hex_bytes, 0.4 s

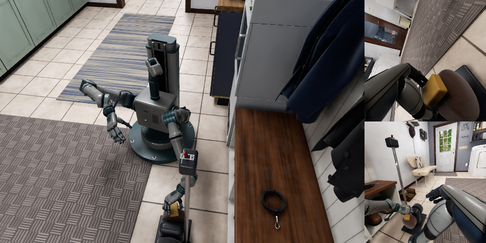R -296 962 844, 69 69 -21, -12 -18 -98, 93, tips 15 -10 122, 21 103 119, 4 105 123, -13 105 119, -28 101 98. L -50 1301 572, 8 87 -48, 99 -2 14, 57, tips 15 -5 123, 22 -77 124, 4 -77 124, -12 -66 120, -27 -68 108. Camera 1521, 0 72 70, 100 0 0

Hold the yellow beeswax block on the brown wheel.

8008008008008008000008008008008008008008008008008008008008008008008008008008008008001A880180E7F77F97887F28007987FF7FF7158048017267C0
